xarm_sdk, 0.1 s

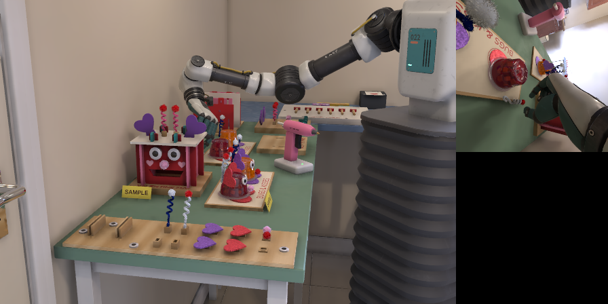R 491 -448 60, 46 20 -86, -40 92 0, 12, tips 15 27 124, 15 66 126, 6 43 74, -10 40 66, -21 39 60. Base. Camera 1101 867 434, -46 -85 -27, -88 48 0
arm.set_servo_cartesian([490.7, -448.4, 59.5, -179.9, 30.2, -156.3])
arm.set_gripper_position(110)
arm.move_thumb(14.8, 27.2, 124.2)
arm.move_index(15.4, 65.9, 125.6)
arm.move_middle(6.2, 43.3, 74.4)
arm.move_ring(-9.8, 40.0, 66.1)
arm.move_little(-21.0, 39.4, 59.6)
base.move(0.0, 0.0, 0.0)

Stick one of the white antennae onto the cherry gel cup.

arm.set_servo_cartesian([493.2, -446.7, 55.5, -179.8, 30.1, -156.1])
arm.set_gripper_position(109)
arm.move_thumb(14.9, 27.1, 124.2)
arm.move_index(15.2, 66.0, 125.6)
arm.move_middle(6.1, 43.3, 74.5)
arm.move_ring(-9.9, 40.7, 65.3)
arm.move_little(-21.6, 39.4, 59.8)
